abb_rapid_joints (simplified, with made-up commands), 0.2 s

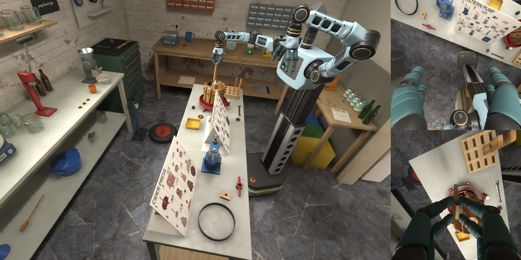R joints 71 77 -67 86 -94 95 49, 460 -482 344, -1 0 -100, -75 66 1, 7, tips 19 -10 131, 19 13 131, -19 11 131, -19 -11 131. L joints -4 140 35 97 -35 102 -58, 368 257 646, 0 0 -100, 0 -100 0, 112, tips 19 66 131, 19 -66 131, -19 -66 131, -19 66 131. Torso joints 923. Base. Camera 1006 1108 1022, -18 -73 -66, -98 20 6
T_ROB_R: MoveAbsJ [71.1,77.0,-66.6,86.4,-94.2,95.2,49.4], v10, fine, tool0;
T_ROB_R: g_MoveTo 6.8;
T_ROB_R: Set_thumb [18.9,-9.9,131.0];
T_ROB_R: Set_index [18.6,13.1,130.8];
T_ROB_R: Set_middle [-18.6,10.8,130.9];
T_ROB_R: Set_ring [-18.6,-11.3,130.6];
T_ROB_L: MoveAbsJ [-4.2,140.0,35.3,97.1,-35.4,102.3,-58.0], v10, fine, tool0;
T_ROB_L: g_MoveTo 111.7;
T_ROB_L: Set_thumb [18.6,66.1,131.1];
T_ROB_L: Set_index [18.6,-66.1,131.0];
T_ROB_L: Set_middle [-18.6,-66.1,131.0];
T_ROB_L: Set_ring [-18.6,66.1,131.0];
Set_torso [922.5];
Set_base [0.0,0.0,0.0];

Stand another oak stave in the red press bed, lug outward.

T_ROB_R: MoveAbsJ [79.0,63.7,-65.6,75.6,-98.4,102.8,56.5], v400, fine, tool0;
T_ROB_R: g_MoveTo 0.0;
T_ROB_R: Set_thumb [18.7,-2.2,128.0];
T_ROB_R: Set_index [18.6,0.2,125.8];
T_ROB_R: Set_middle [-18.6,-0.7,126.2];
T_ROB_R: Set_ring [-18.6,0.7,125.8];
T_ROB_L: MoveAbsJ [-4.1,139.9,35.3,97.1,-35.4,102.4,-58.0], v10, fine, tool0;
T_ROB_L: Set_ring [-18.6,66.2,131.0];
Set_base [-0.1,-0.1,0.0];
